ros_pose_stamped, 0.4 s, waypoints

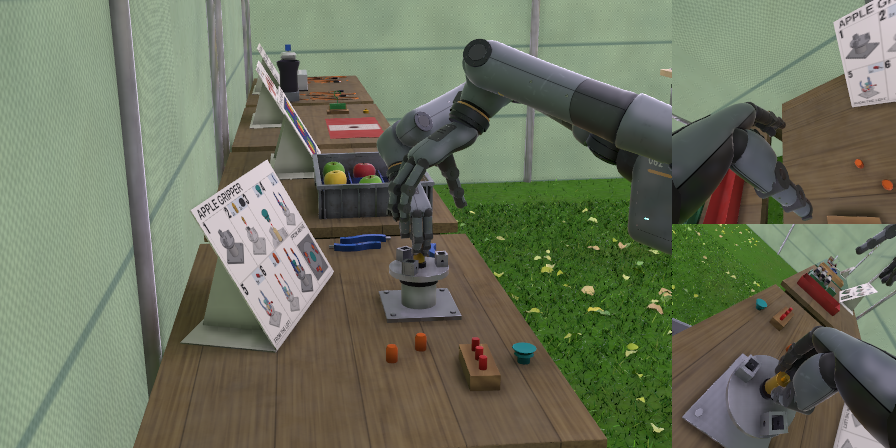R 474 -333 984, -1 2 -100, 25 97 2, 15, tips 16 30 124, 25 62 125, 6 60 124, -13 42 57. L 608 -54 1157, 0 0 -100, -100 0 0, 96, tips 17 13 122, 29 -106 123, 6 -107 125, -18 -107 121. Base. Camera 1219 1041 1510, -36 -88 -29, -92 39 -2
right_pose: {position: {x: 0.4735, y: -0.3328, z: 0.9840}, orientation: {x: -0.128, y: -0.992, z: -0.009, w: 0.006}}
right_gripper: {position: 0.0145}
right_thumb: {thumb_x: 0.0156, thumb_y: 0.0299, thumb_z: 0.1235}
right_index: {index_x: 0.0249, index_y: 0.0620, index_z: 0.1250}
right_middle: {middle_x: 0.0056, middle_y: 0.0598, middle_z: 0.1241}
right_ring: {ring_x: -0.0135, ring_y: 0.0421, ring_z: 0.0569}
left_pose: {position: {x: 0.6085, y: -0.0539, z: 1.1567}, orientation: {x: -0.707, y: 0.707, z: 0.000, w: 0.000}}
left_gripper: {position: 0.0960}
left_thumb: {thumb_x: 0.0168, thumb_y: 0.0126, thumb_z: 0.1220}
left_index: {index_x: 0.0291, index_y: -0.1060, index_z: 0.1235}
left_middle: {middle_x: 0.0056, middle_y: -0.1069, middle_z: 0.1246}
left_ring: {ring_x: -0.0180, ring_y: -0.1070, ring_z: 0.1210}
base: {forward: 0.0000, left: 0.0000, turn_left: 0.000}

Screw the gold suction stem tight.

right_pose: {position: {x: 0.4737, y: -0.3334, z: 0.9837}, orientation: {x: -0.466, y: -0.885, z: -0.012, w: 0.000}}
right_gripper: {position: 0.0001}
right_thumb: {thumb_x: 0.0199, thumb_y: 0.0558, thumb_z: 0.1144}
right_index: {index_x: 0.0239, index_y: 0.0463, index_z: 0.1192}
right_middle: {middle_x: 0.0056, middle_y: 0.0492, middle_z: 0.1192}
right_ring: {ring_x: -0.0135, ring_y: 0.0431, ring_z: 0.0559}
left_pose: {position: {x: 0.6087, y: -0.0538, z: 1.1566}, orientation: {x: -0.707, y: 0.707, z: 0.000, w: 0.001}}
